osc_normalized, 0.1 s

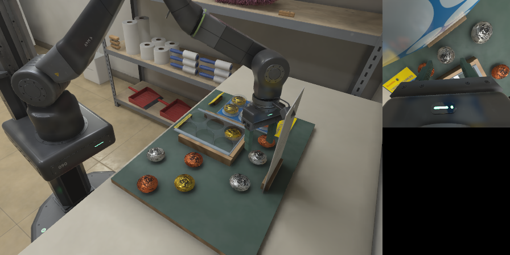R 614 329 84, 12 -5 -99, -39 -92 0, 69. Base. Camera 798 -210 573, -49 60 -64, 76 65 3

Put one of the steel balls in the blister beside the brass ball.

[0.009, -0.002, -0.028, 0.000, 0.000, 0.000, -0.26, 0.000, 0.000, 0.000]
